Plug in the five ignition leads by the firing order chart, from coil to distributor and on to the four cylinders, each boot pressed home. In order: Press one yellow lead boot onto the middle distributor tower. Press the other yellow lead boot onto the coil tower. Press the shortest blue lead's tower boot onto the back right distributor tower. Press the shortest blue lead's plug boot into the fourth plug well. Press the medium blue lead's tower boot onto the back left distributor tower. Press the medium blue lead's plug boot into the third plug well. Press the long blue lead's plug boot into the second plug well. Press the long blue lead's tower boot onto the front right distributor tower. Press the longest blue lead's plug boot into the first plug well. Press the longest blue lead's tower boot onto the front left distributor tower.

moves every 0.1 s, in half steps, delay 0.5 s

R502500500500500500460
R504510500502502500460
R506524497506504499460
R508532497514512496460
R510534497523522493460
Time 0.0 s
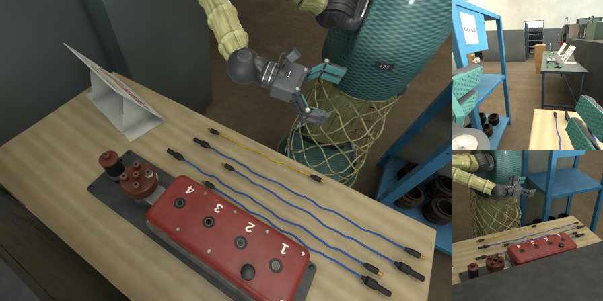C555 R567598360591507460460532414112e483564495

R510532497531528492473
R510534497537534492500
R509534495539538491500
R507534495541538491500
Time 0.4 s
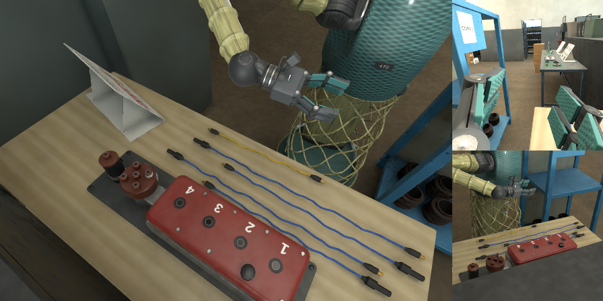C555 R568603359589508455455539420045e483565496

R507534495541538491500
R509534493539540493500
R509534493539540493500
R507536495539540493500
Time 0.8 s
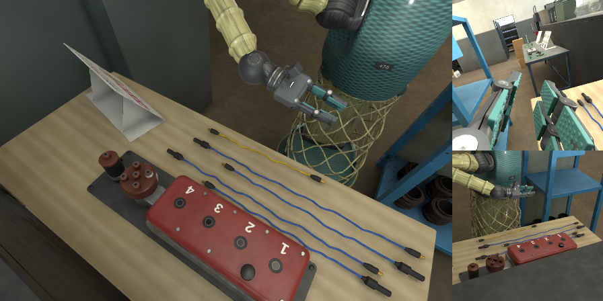C555 R570611359576518437442562447029e483563500

R507536493539540493500
R509534493538540494500
R509534493538542494500e517464454
R507536495538542494500
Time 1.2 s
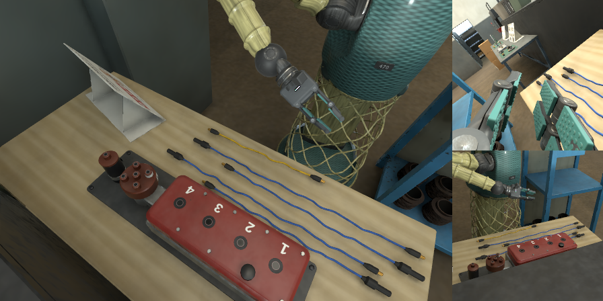C555 R571619357557535425436576487029e486555500

R509536495537542492500
R509536495537542492500
R507534493537542492500
R509536493537542492500
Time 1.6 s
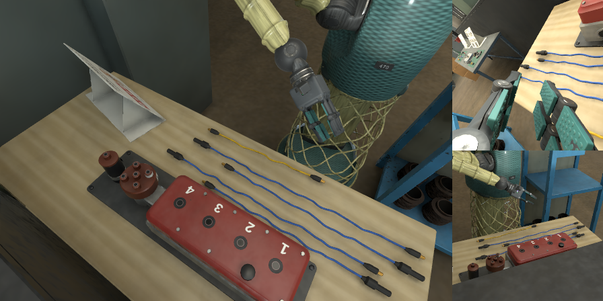C555 R572627356535554424443577528029e489548492

R509536495537542492500
R509534493535542492500
R509534493535542492500
R507536495535542492500
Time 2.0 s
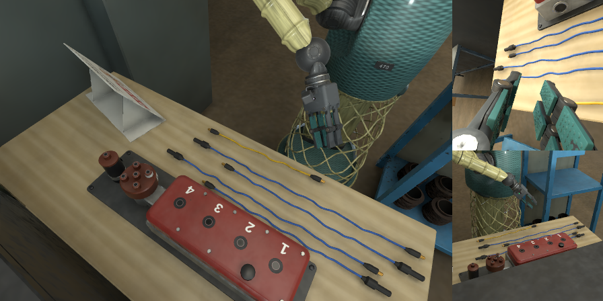C555 R574633355519570431460569560029e497537478

R507536495535542490500
R507536495535542490500
R507534493533544490500
R509536493533544488500
